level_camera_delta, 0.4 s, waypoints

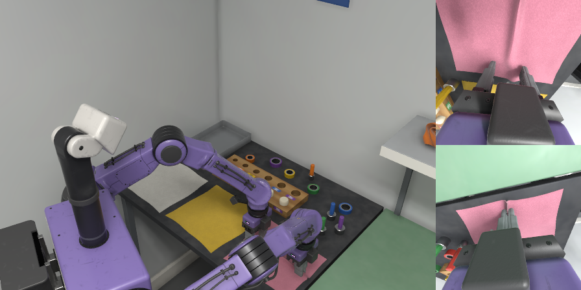R 240 1145 945, 1 100 0, -71 0 -70, 2. L 111 1136 1075, 0 100 0, -71 0 -71, 54. Base. Camera 1159, -1 57 82, 100 2 0

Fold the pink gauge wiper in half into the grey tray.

R501501500501499501498 L503507497500500500500
